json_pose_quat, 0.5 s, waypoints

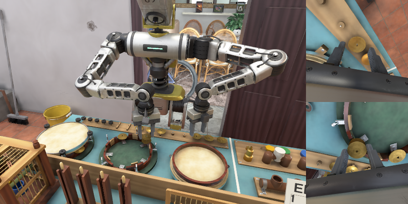R 359 24 864, 0 0 -100, 48 -88 0, 43. L 255 243 848, 0 0 -100, -65 76 0, 54. Base. Camera 998 214 1398, -85 -21 -48, -25 97 0
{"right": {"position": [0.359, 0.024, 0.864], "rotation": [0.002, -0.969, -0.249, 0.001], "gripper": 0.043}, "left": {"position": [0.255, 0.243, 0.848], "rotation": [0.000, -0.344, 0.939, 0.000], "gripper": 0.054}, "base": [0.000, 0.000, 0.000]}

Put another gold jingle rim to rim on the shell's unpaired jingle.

{"right": {"position": [0.360, 0.024, 0.852], "gripper": 0.033}, "left": {"position": [0.254, 0.242, 0.840]}}
